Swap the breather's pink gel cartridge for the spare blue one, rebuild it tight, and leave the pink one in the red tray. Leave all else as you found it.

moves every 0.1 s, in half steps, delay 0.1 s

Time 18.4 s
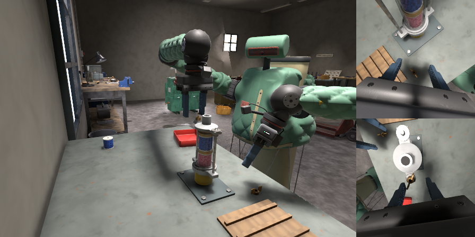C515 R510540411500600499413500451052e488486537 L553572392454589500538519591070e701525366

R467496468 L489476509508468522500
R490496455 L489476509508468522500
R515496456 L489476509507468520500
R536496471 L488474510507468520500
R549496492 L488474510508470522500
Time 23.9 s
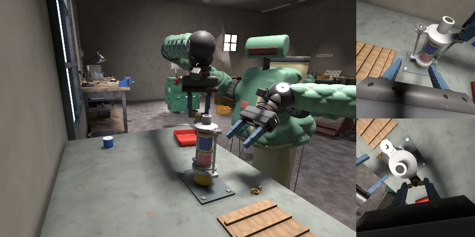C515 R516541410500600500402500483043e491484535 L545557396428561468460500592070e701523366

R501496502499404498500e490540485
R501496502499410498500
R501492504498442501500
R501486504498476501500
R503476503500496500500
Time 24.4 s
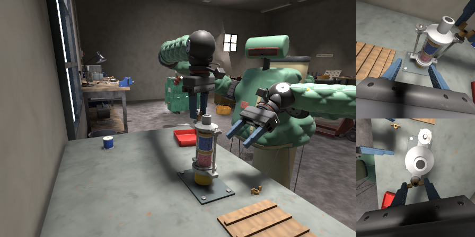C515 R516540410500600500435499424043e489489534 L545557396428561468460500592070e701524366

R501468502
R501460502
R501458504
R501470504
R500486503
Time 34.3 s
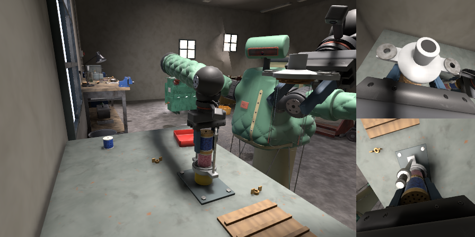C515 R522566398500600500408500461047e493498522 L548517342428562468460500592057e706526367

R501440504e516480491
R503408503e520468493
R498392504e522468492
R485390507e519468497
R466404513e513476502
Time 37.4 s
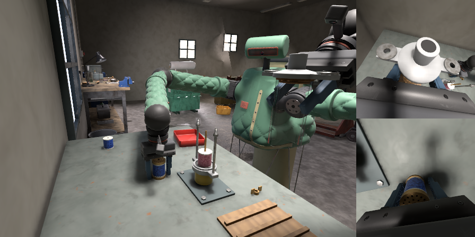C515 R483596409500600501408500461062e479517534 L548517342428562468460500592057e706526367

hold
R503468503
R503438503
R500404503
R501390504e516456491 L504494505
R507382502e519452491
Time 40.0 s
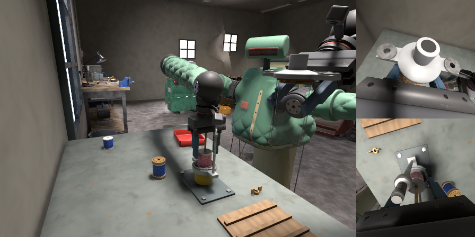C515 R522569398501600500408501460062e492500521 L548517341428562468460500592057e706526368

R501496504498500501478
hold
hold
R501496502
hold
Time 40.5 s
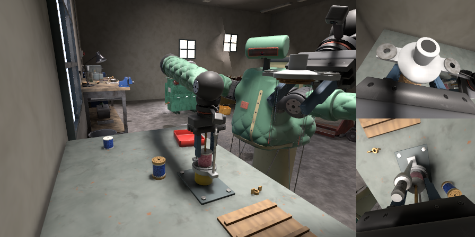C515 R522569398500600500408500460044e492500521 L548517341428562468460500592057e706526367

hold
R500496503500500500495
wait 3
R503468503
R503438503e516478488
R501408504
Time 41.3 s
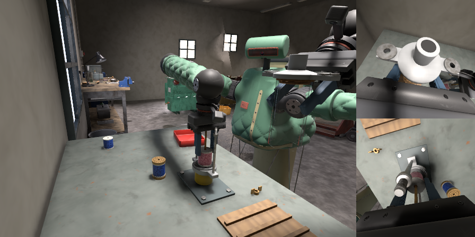C515 R522564398500600500408500460044e493497522 L548517341428562468460500592057e706526367

R501394504
R500384503
R501384504
R501386510
R500392521
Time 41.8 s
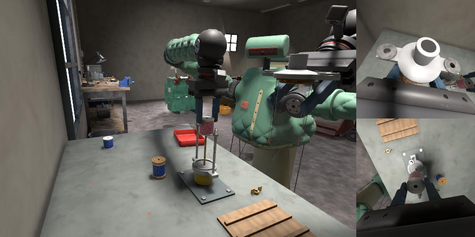C515 R522536398500600500408500460044e498485524 L548517341428562468460500592057e706526367

R495422555e498466531
R491460590
R488486611
R489500615
R490508614
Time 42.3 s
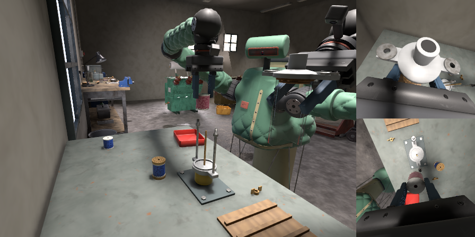C515 R520526420500600499408499460044e490477544 L548517342428562468460500592057e706526367

R492510613
R492514613e463506588
R492522613e467508584
R492534610e466518583
R491546603e466526577
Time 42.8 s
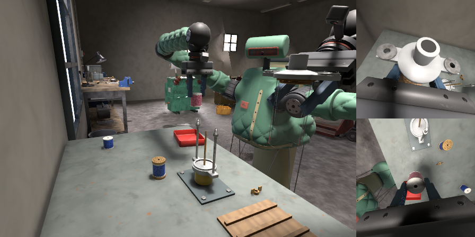C515 R517531448500600499408499460044e480478569 L548517342428562468460500592057e706526367

R492560597
R492568592
R494574587
R493576583
R494576582e479540558
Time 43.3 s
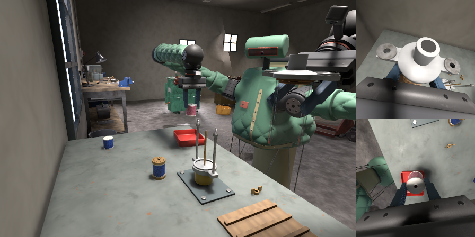C515 R515549470500600499408500460044e472487590 L548517342428562468460500592057e706526367

R494578582e482540558
R494576582e483542560
R495572576e485546553
R497560564e489540542
R497544548e492530531
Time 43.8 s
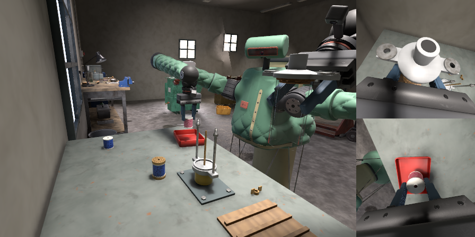C515 R513569490500600499408500460044e468496607 L548517342428562468460500592057e706527367

R498522525
R501506510
hold
hold
R500518503
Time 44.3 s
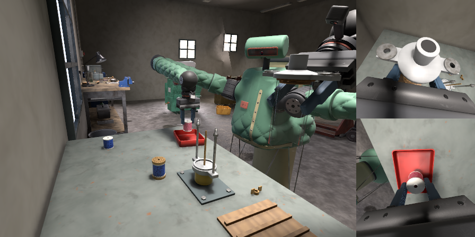C515 R513572493500600500408500460044e468498609 L548517341428562468460500592057e706527367

R500538503
R500550503
R500546503
R503538503
R503526503500500500515
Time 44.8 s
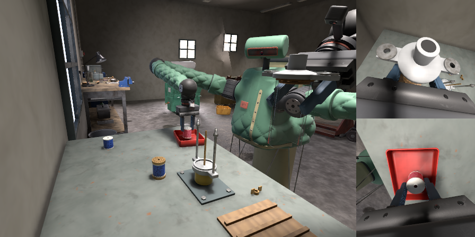C515 R513584493500600500408500460044e466504608 L548517341428562468460500592057e706527367

R501514502
hold
hold
hold
hold
R500470503e505484496
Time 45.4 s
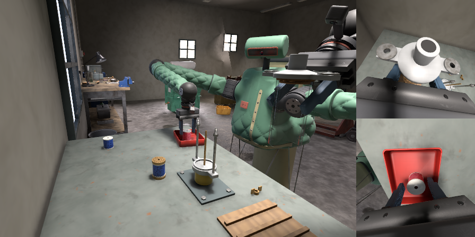C515 R513586493500600500408500460059e465505607 L548517342428562468460500592057e706527367

R496444501500500500506e508472501
R475430495e509470508
R450436491
R417456484
R398480480
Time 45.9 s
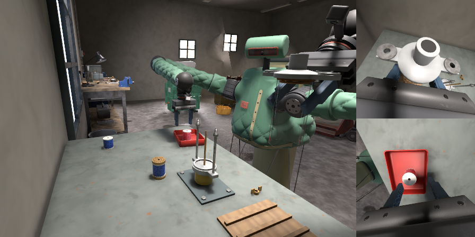C515 R503572490500600500408500460065e467500611 L548517342428562468460500592057e706527367

R391494478e492522491
R392496477e494514487
R392496477e494512481
R392496477
R395494477
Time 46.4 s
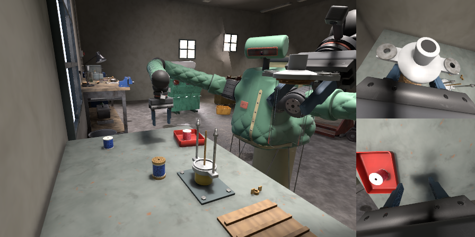C515 R474571484501600500408501460065e466503609 L548517341428562468460500592057e706527367

R392494477
R391494478e493516464
R391496478e493516458
R392494477e494514450
R394494475e495516449
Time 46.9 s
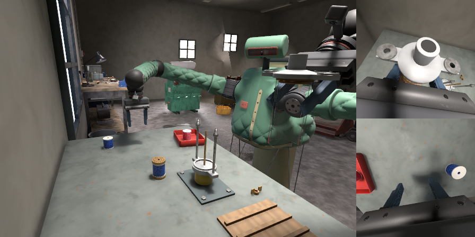C515 R446571477501600500408501460065e465507602 L548517342428562468460500592057e706527367

R392494477
R392496477
R395500477
R408506479
R439522487
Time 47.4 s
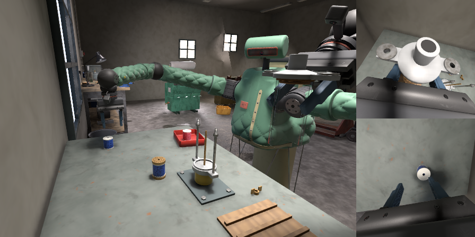C515 R420571471501600500408501460065e464511590 L548517341428562468460500592057e706527367

R465532493
R489524499
hold
hold
hold
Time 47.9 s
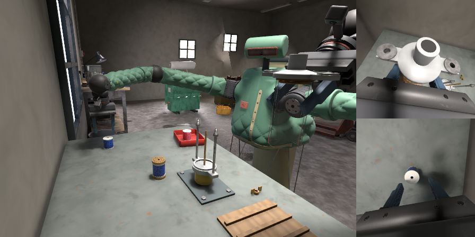C515 R415576470500600500408500460065e463514587 L548517342428562468460500592057e706527368

R501498502
hold
R501500502
hold
hold
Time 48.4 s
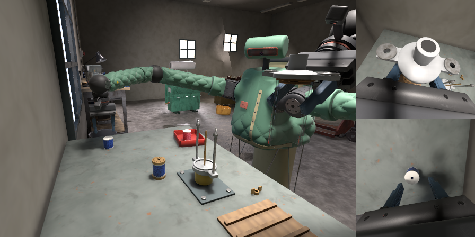C515 R415576469500600500408500460065e463514587 L548517342428562468460500592057e706527367

hold
R511508501
R521520500e499508487
R520530501
R510532502
R503536503
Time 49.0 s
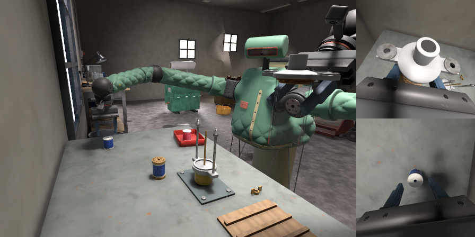C515 R418581469500600500408500460065e463516588 L548517342428562468460500592057e706527367

R500530503
R500516503
R501504502
hold
R501496502498500501475
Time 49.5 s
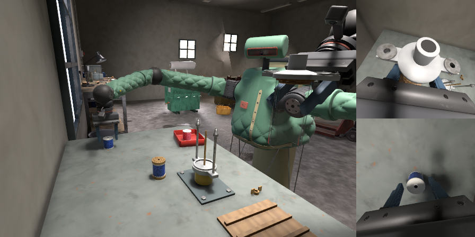C515 R418587469500600500408500460065e463518588 L548517342428562468460500592057e706527368

hold
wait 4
R501498504500500500496
hold
hold
hold
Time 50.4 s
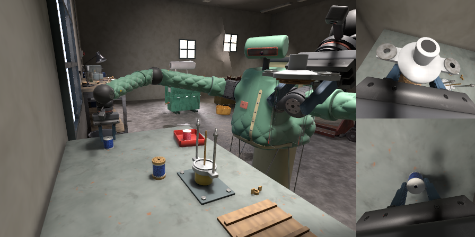C515 R418587469500600500408500460043e462518588 L548517342428562468460500592057e706527367

R501472502
R507444499
R524416488
R544414475
R564420458
R576438450e512470447
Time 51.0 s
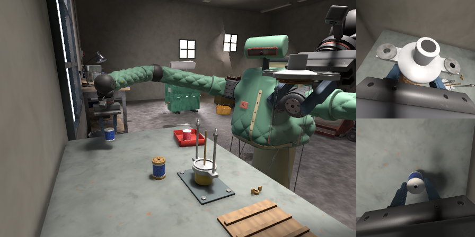C515 R426569464500600500408500460043e464510585 L548517342428562468460500592057e706527368

R580444446e514470443
R580446446e515474444
R583444446e516476442
R582446448e517476440
R582446448e519476439
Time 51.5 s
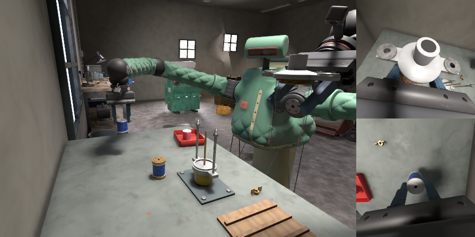C515 R445557451500600500408500460043e469500575 L548517341428562468460500592057e706527367

R582446448e522476436
R583446446
R580446449
R583444446
R582446448
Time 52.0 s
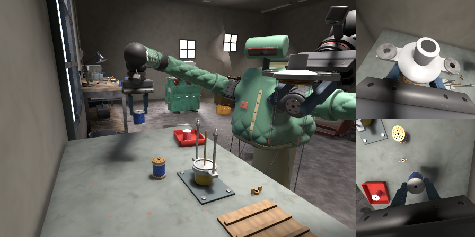C515 R466544436500600500408500460043e475492562 L548517341428562468460500592057e706527367

R583444446
R583444446
R583450446e541476425
R586454444e545476421
R586460444
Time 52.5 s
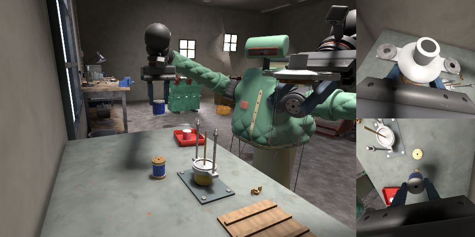C515 R487531422500600500408500460043e484484547 L548517341428562468460500592057e706526367

R589468441
R588480442
R589490441
R592496441
R585502448
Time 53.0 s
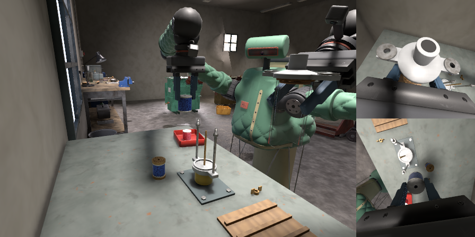C515 R510526406500600500408500460043e495481530 L548517341428562468460500592057e706526367

R565518459
R538532477e520520456
R516542491
R506538500
R501524504
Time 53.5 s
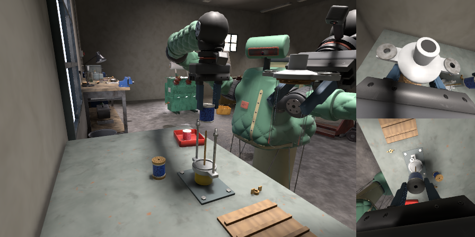C515 R522534398500600500408500460043e499484523 L548517342428562468460500592057e706526367

hold
hold
hold
hold
hold
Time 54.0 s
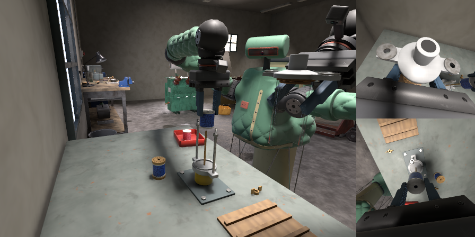C515 R522536398500600500408500460043e498484523 L548517341428562468460500592057e706526368

hold
R500494506
hold
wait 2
R500510500
R502524499
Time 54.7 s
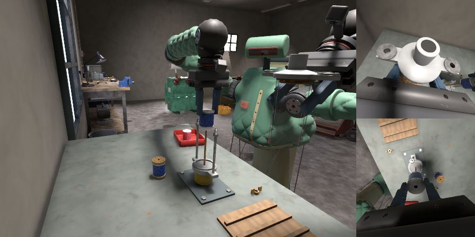C515 R522536398500600500408500460043e498485523 L548517342428562468460500592057e706526367

R500532500
R500532503
R501546504
R503562503
R503576503
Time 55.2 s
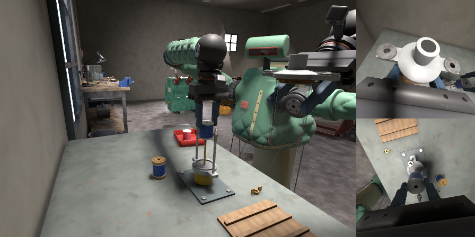C515 R522549397500600500408500460043e496490522 L548517342428562468460500592057e706526367

R500582503
R500576503e496542480
R500562503
R503544503
R503528503500500500517
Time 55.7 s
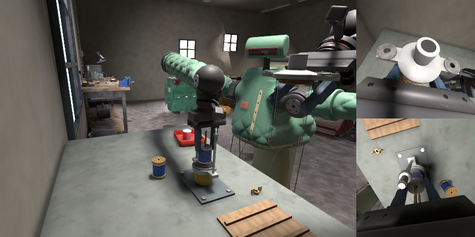C515 R522567397500600500408500460043e493498521 L548517341428562468460500592057e706526367

R501514504
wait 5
R501496502
hold
hold
R503496503
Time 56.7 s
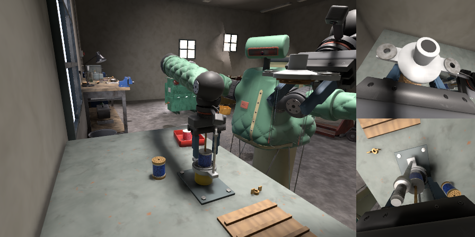C515 R522569397500600500408500460060e493499521 L548517342428562468460500592057e706526367

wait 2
R500470503
R500440503
R500408503
R501396504500500500504
R495384504
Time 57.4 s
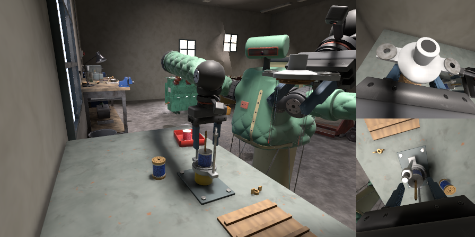C515 R522556397500600500408500460060e495492522 L548517342428562468460500592057e706526367

R484394509
R450428519
R416466528e486504517
R395496535e476516524
R395512535
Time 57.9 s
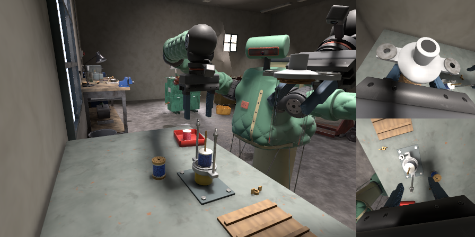C515 R507539402500600500408500460064e493487529 L548517342428562468460500592057e706526367

R406532532
R417554527
R435580522
R449594518
R466602513
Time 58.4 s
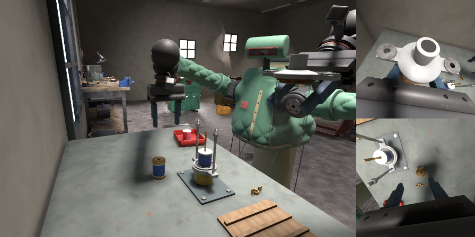C515 R488552407500600500408500460064e484497535 L548517341428562468460500592057e706526368

R477602510
R487584506e491552484
R495560504e498536483
R501532504
R503510503
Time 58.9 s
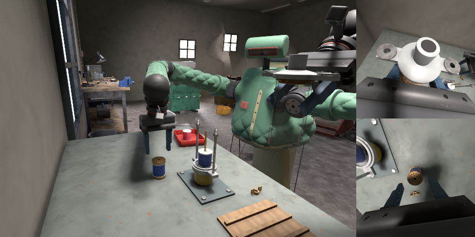C515 R483574408500600500408500460064e481506535 L548517341428562468460500592057e706527367

hold
hold
R501518504
R501542504
R501560504
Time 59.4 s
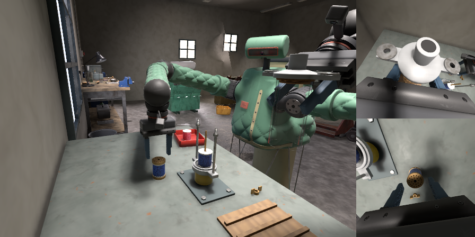C515 R483579409500600500408500460064e480509535 L548517342428562468460500592057e706526368

R503562503
R503556503
R503542503
R501534504
R501530504
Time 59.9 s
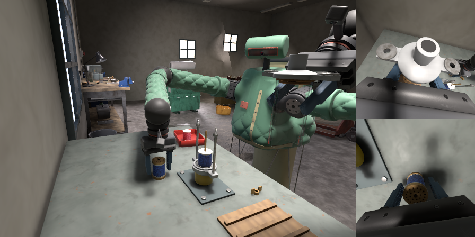C515 R483593409500600500408500460064e479516534 L548517342428562468460500592057e706526368

R500518503
hold
hold
R501496502500500500478
hold
hold
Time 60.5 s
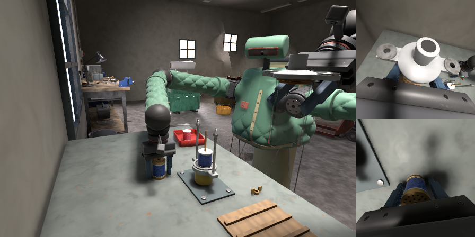C515 R483596409500600500408500460063e479518534 L548517342428562468460500592057e706526368

hold
R501496504
hold
R500496503500500500493
hold
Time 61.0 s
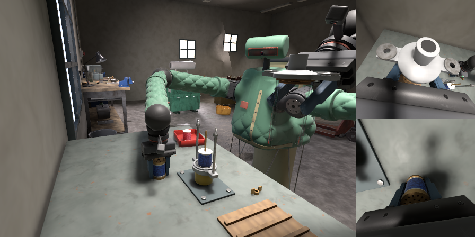C515 R483596409500600500408500460047e479518534 L548517342428562468460500592057e706526367

R501496502498500501504
hold
hold
hold
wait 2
R501468504
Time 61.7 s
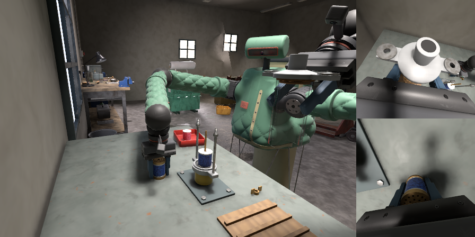C515 R483596409499600500408499460047e479517534 L548517342428562468460500592057e706526367

R501436504
R500402503e513462491
R503386503e518454490
R507378502e519456486
R511380498e524456485
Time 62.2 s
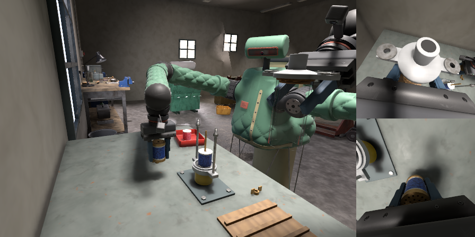C515 R484570409499600500408499460047e481506536 L548517342428562468460500592057e706527368

R520382496e527456479
R527382495e530456477
R537386494e532458472
R547394491e535460470
R571414484e540466460
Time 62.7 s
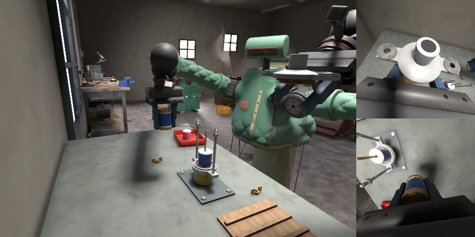C515 R493542406499600500408499460047e487491534 L548517342428562468460500592057e706526368

R591440477e542476451
R605470472e541488446
R607490471e539498445
R595508476499502498500e532508448
R575520483e524514455
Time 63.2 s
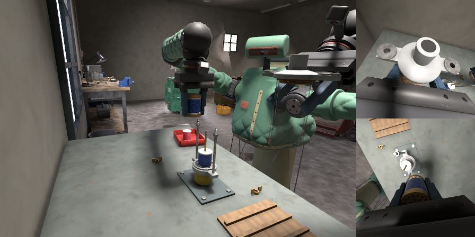C515 R518538399499600500408499460047e496486525 L548517341428562468460500592057e706526367

R539530493
R518538500
R503524503
R500508503
hold
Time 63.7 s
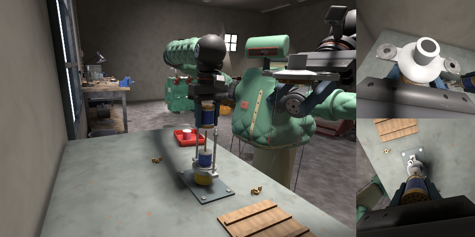C515 R522545398500600500408500461047e496488523 L548517342428562468460500592057e706526367

hold
R503508503500498500500
R503520503
R501528504
R500530503
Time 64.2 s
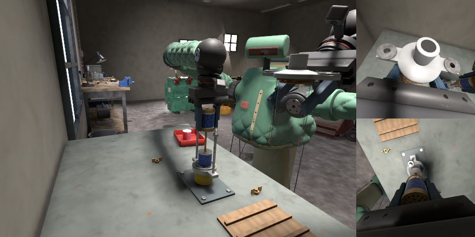C515 R522550398500600500408500460047e495490523 L548517341428562468460500592057e706526368

R500540503
R500548503
R501552504
R503548503
R503536503
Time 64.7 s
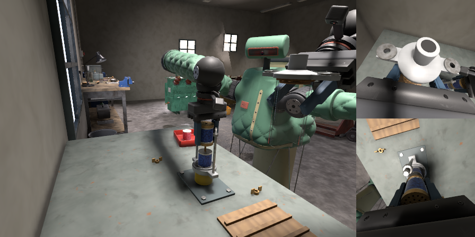C515 R522562398500600500408500460047e493496522 L548517341428562468460500592057e706526367

R500524503500500500516
R500512503
hold
hold
hold
